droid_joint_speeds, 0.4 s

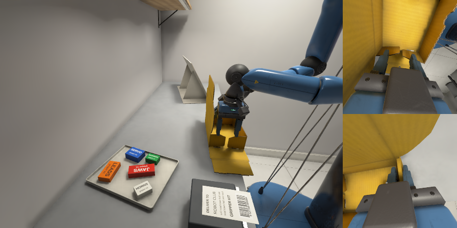R joints -19 -5 87 -14 -42 23, 525 -97 43, 67 6 -74, 7 -100 -2, 19. L joints -15 9 87 0 -96 -71, 478 107 74, 1 0 -100, -100 -6 -1, 59. Torso joints 786. Base. Camera 595 693 423, 16 -89 -44, -98 -18 0

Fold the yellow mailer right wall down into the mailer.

[0.00, -0.04, 0.14, 0.03, -0.07, -0.04, 0.91, 0.00, -0.01, 0.02, 0.00, -0.01, 0.00, 0.36, 0.000, 0.000, 0.000, 0.000]
